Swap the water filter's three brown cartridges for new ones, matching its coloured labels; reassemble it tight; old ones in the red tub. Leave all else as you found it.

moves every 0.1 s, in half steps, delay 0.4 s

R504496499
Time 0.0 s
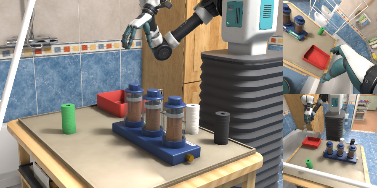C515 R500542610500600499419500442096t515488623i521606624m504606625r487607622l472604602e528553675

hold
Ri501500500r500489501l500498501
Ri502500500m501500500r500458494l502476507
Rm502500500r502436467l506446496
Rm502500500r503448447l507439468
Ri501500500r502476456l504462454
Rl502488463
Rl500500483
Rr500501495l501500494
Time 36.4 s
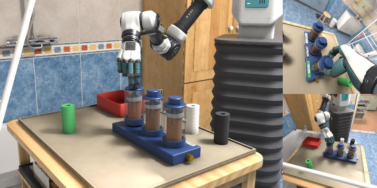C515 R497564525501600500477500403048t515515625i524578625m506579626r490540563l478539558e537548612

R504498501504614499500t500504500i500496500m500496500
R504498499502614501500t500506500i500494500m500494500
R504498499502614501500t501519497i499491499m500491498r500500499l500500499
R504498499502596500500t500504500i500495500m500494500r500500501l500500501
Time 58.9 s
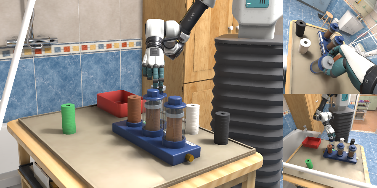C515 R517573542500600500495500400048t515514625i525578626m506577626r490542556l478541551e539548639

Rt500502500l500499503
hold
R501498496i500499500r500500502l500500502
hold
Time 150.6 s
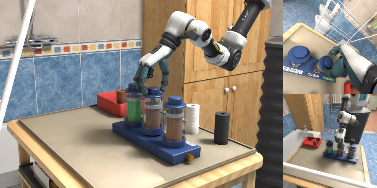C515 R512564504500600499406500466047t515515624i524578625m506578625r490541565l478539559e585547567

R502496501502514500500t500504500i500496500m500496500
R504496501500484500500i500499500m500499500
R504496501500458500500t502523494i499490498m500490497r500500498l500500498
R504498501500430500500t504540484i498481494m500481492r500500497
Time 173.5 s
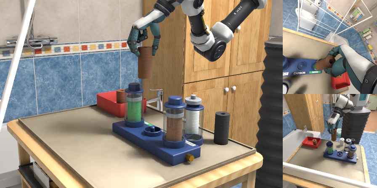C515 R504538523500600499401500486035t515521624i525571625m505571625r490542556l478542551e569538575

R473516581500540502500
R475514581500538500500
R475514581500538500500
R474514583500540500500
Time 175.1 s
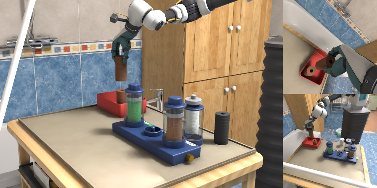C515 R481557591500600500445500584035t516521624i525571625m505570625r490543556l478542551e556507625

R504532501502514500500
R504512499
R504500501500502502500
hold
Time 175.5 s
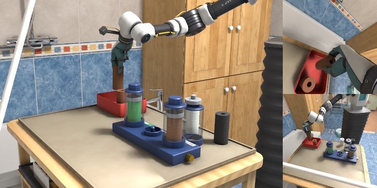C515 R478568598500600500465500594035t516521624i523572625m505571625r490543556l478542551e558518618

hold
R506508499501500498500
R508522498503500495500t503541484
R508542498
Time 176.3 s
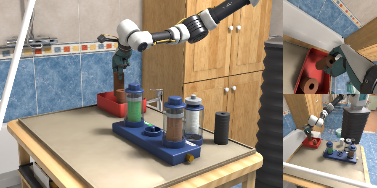C515 R479576599502600501469500595035t516521624i523571625m505571625r490543556l478542551e560526609

R502520500t500499500i500501500m500501500
R502508500t500497500i500503500m500503500
Rt500496500i500505500m499505500
Rt500493500i500509500m500509500r500499502l500499501
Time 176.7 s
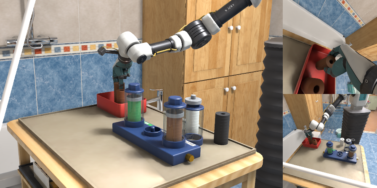C515 R479586599503600501469500595035t515521624i523572625m505571625r490543556l478542551e562530605

Rt500495500i501506500m501506500r500498506l501498505
Rt500498500i501502500m501502500r500499504l500499504
R504488499t500496500i501504500m501504500l500499503
R504472501i500503500r500500502l500500502
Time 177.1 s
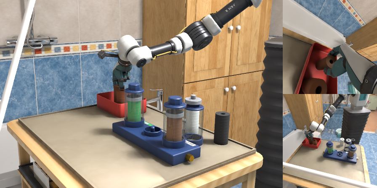C515 R479588599502600501469499595044t515517624i523576626m505575626r490543556l478542551e562531603

R504454501500496500500t500497500
R504442501500488500500r500500502
R514442488500480500500r500500502l500500502
R530446472500472500500r500500502
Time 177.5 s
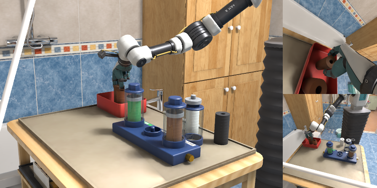C515 R479587598502600501469500595055t515511624i524582626m506581626r490541561l478540555e562531603

R546460455500466500500r500500502
R556472444500462500500l501500501
R561480439498460500500r500499501
R561486439498462499500r500499501
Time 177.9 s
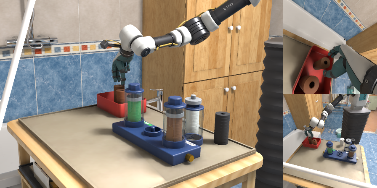C515 R481576596502600502457499590059t515510624i524583626m506583625r490541564l478540558e562525615

R559490440500462498500l500499501
R557492440500460498500
R557492442500460500500
R554492443498460500500
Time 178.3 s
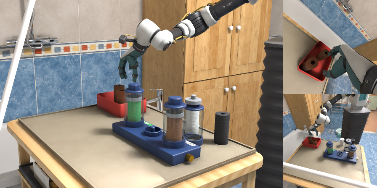C515 R493572585501600502434499576059t515510624i524583626m506583625r490540565l479540559e563519626

R554492443498460499500
R552492445500460498500
R552492445500462500500
R550494446500462500500
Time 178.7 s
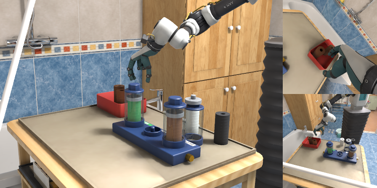C515 R502571575500600502418499558059t515510624i524583626m506583625r490540566l478539560e565519629

R550492446498460500500
R549492448498460500500
R547494451500460500500
R547494449500462500500
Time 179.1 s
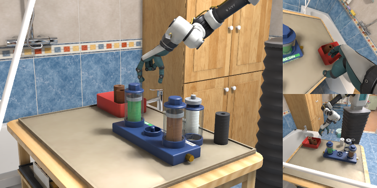C515 R513570564500600502406500533059t515510624i524583626m506583625r490540566l478539560e569525629

R545494451500462500500
R545494451500460500500
R544494454500460498500
R542494454498462499500
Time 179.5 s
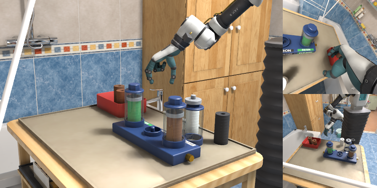C515 R523569553500600502400499503059t515510624i524583626m506583625r490540566l478539560e578536626

R542492454498462500500
R542494454500460500500
R542494454500460500500
R542494456500460500500
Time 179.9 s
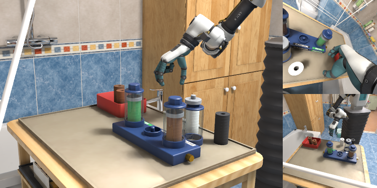C515 R531568546500600501402500479059t515510624i524583626m506583625r490540566l478539560e584542622

R541494459500460500500
R541494459500460498500
R539494459500462498500
R539492459498462500500
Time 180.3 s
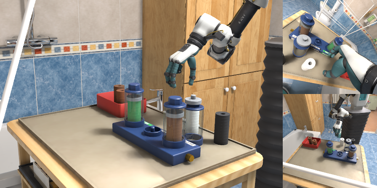C515 R540567536499600501413500450059t515510624i524583626m506583625r490540566l478539560e592549615

R539494459498460500500
R539494459500460500500
R539494459500460498500
R539494459500462498500
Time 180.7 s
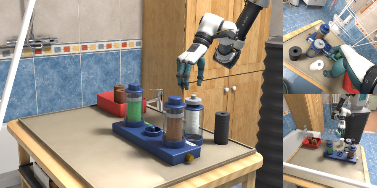C515 R547566529499600501428500431059t515510624i524583626m506583625r490540566l478539560e595552611

R538496462500462500500
R538500462500460500500
R538504462500460500500
R536508462500460500500
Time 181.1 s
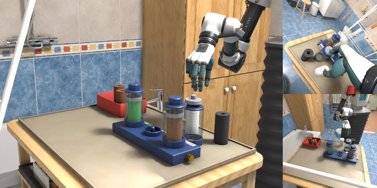C515 R554565521499600500450500414059t515510624i524583626m506583625r490540566l478539560e599556604

R535516466500462498500
R531524469500462498500
R526532473500460500500
R519538479500460500500
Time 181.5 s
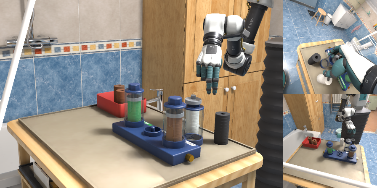C515 R562566514499600500475500403059t515510624i524583626m506583625r490540566l478539560e603558595

R513538486500464500500
R509538494500468498500
R505526497500476500500
R502512500
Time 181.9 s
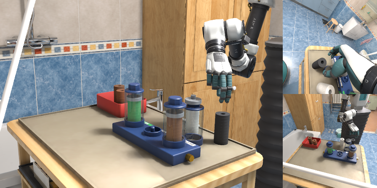C515 R567573507500600500506500400059t515510624i524583626m506583625r490540566l478539560e605559589

hold
hold
R504498499
R501500498
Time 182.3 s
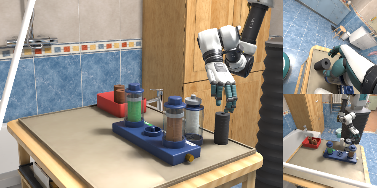C515 R568578507500600500523500403059t515510624i524583626m506583625r490540566l478539560e603558589

R501510496
R500522492t500505500i500495500m500495500
R500536494
R501542496t500505500m500495500
R502534500t500504500i500495500m500495500
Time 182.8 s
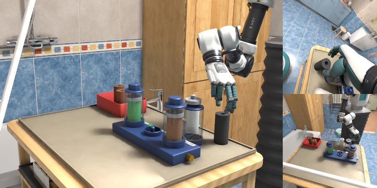C515 R568579506500600500523500403059t515510624i524583626m506583625r490540566l478539560e604558589

R502524500t500504500i500495500m500495500
Rt500504500i500495500m500495500
R502502500t500504500i500494500m500495500
Rt500504500i500494500m500495500
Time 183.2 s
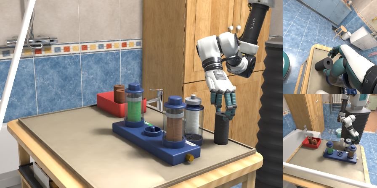C515 R568585505500600500523500403050t515514624i524579626m506579626r490540566l478539560e606559589

Rt500499500i500499500m500494500
Rt501515497i499493498m500493497r500500499l501501499
Rt503532491i498486496m500487495r500500497l501500497
Rt503539487i498483495m500485493l501501497
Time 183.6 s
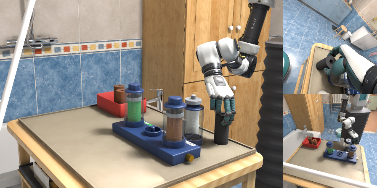C515 R568589506500600500523500403040t515518625i524573626m506572626r490540566l478539560e607559589

R500498498t502531491i499487496m500488495r500500497
Rt502531491i499485496m500486495r500500497l501501497
R501498498m500485495
Rt502531490i498484496r500500497
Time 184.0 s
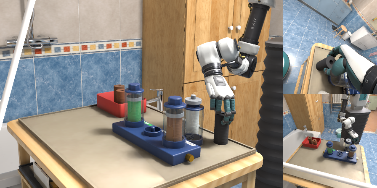C515 R568589506500600500523500403036t516519624i524570625m506570625r490540565l479539559e607559589

Rm499484494r500501497l500500498
hold
R502490500r500501497l500500498
R502476500
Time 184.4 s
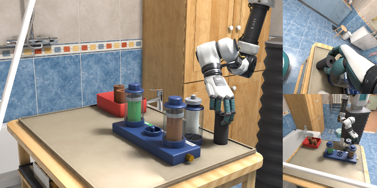C515 R568589505500600500523500403035t515520624i525570625m506571625r490540561l479540555e606559589

R501452498500502500500
R502426500500506500500r500501499l500501499
R502406500500508500500t503533490i497484496m500483494
R502394500500510500500t504537487i497482495m500481493r500501499
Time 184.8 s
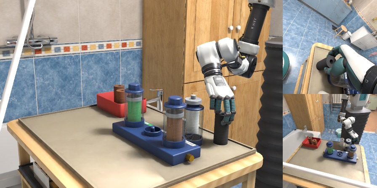C515 R568589505500600500523500403035t515520624i525570625m505571625r490541558l479540553e606559589

R500388498500510500500t504540485i497479494m500479492r499501499l500501499
R496386499500510500500t504541484i497479493m500479491
R483394498500510500500
R467406498500508500500r500501500
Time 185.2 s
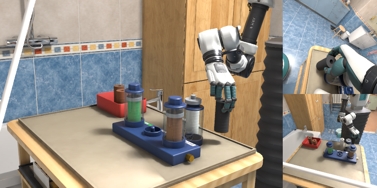C515 R568576505500600500519500402035t515520624i525570625m505571625r490542557l478541552e603558588

R441428496502508500500
R418450496502508500500
R404476496500510498500
R396494498498510499500
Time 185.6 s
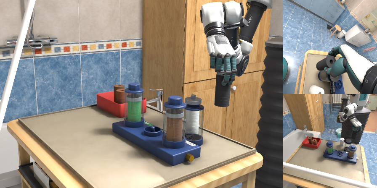C515 R566554505500600499512499401034t515520624i525569625m506571625r490543556l478542551e594555582

R394504496498510500500
R394508496500510502500
R398516495500510502500
R400528497500510502500
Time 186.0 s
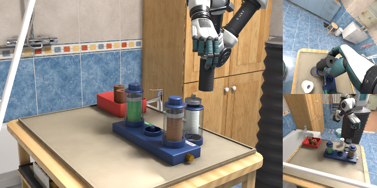C515 R548544505501600500506500400034t515521624i525569625m506571625r490543556l478542551e571542586

R411546498499510502500
R429568497499510502500
R452584498500510502500
R477588498500508502500t505541484
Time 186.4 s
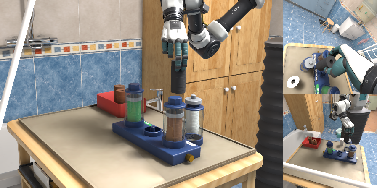C515 R529546504501600500500500400034t515521624i525569625m506571625r490543556l478542551e566536585

R492580500500508502500
R502558501
R504532501499504502500
R504512501
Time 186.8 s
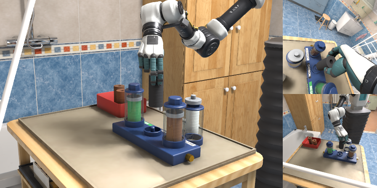C515 R513559503501600500493500400034t515520624i525569625m506571625r490543556l478542551e565535582

hold
hold
hold
hold
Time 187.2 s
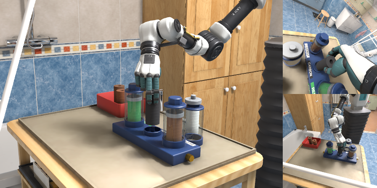C515 R512572503500600500488500401034t516520624i525569625m506571625r490543556l478542551e569539582

hold
R504494501
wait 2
R504496501
hold
R504498501
R501506498501500498500
R501516498
R501524498
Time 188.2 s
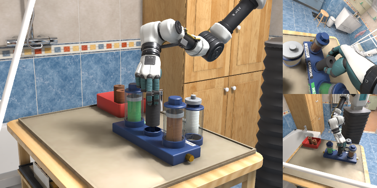C515 R512573504500600500488500401034t516520624i525569625m506571625r490543556l478542551e569539582

R504528499
R504528499
R504534501
R502536501
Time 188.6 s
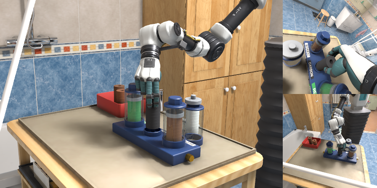C515 R512576503501600500488500401034t516520624i525569625m506571625r490543556l478542551e570540580

R502532500
R502524500t506542483i496479493m500480492
Rt504542484i496480494
R502512501
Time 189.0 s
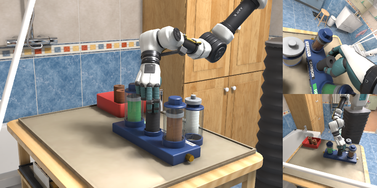C515 R512580503501600500488500401034t516520624i525569625m506570625r490543556l478542551e571540579

R504504501
R502498500
R504492499
hold
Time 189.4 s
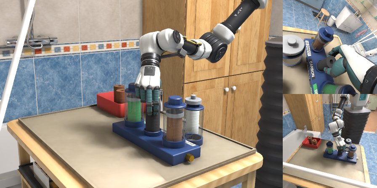C515 R512581503500600500488500401034t516520624i524569625m507570625r490543556l478542551e571541579

hold
hold
hold
R502496500t502522495i498489498m499489497
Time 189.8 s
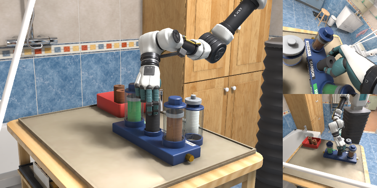C515 R512581503501600500488501401035t516520624i524569625m507570625r490543556l478542551e571541580

Rt501500500i500499500m500499500
Rt500498500i500502500m500502500
Rt500497500i500504500m501504500
R502496501t500492500i500511500m500511500r500499502l500499501
R502494501t500490500i499512500m500512500r500500504l501497503
Rt500493500m500508500r500499505l500499504
R502492501t500498500m500503500r500497505l501499503
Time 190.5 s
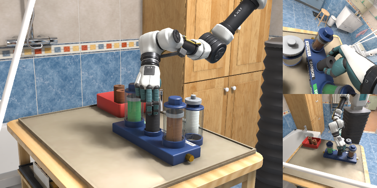C515 R512580503501600500488500401039t516517624i524571626m506572625r490543556l478542551e571541580

R502480501t500498500i500504500m500503500r500497504l501499506
R504464501t500499500r500498503
R506446500r500500502
R513434501r500500502
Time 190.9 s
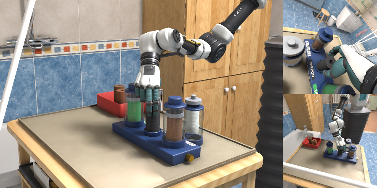C515 R512580503501600500488500401059t515508625i524582626m507583625r490543559l478540553e571541580

R530434503
R553442505r500500502
R584462507
R603478507
